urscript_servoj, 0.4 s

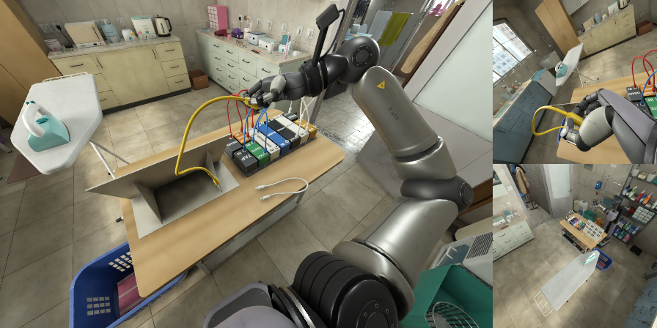R joints 128 87 92 109 141 69 -113, 382 -178 1216, -18 95 -26, 94 9 -33, 3, tips 16 28 91, 15 48 92, 5 38 52, -8 36 47. Torso joints 703. Base. Head -28 48. Camera 120 -39 1375, 59 -31 -74, -47 -88 0
servoj([2.2361, 1.5243, 1.5999, 1.9058, 2.4678, 1.2014, -1.9749])
rq_move(246)
set_thumb([0.016, 0.028, 0.091])
set_index([0.015, 0.048, 0.092])
set_middle([0.005, 0.038, 0.052])
set_ring([-0.008, 0.036, 0.047])
set_torso([0.703])
set_base([0.000, 0.000, 0.0000])
set_head([-0.4882, 0.8364])

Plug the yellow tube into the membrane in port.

rq_move(255)
set_thumb([0.017, 0.040, 0.085])
set_index([0.018, 0.037, 0.085])
set_middle([0.005, 0.037, 0.053])
set_base([0.000, 0.000, 0.0001])
set_head([-0.4863, 0.8364])
